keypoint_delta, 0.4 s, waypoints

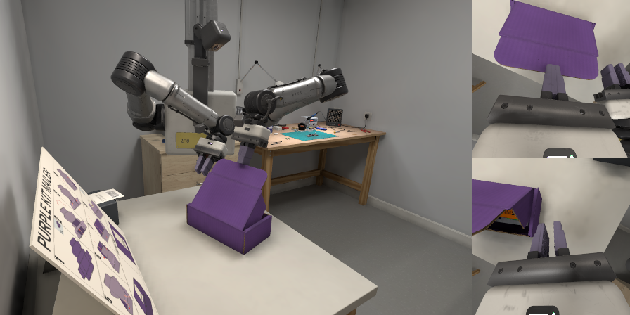R -99 303 853, -34 72 -60, -91 -10 39, 13. L 33 237 765, -23 93 -29, -79 0 62, 0. Base. Camera 437, 1 29 96, 100 -4 0

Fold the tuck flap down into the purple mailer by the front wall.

R437495451522522525543522504 L500501500 B500500500
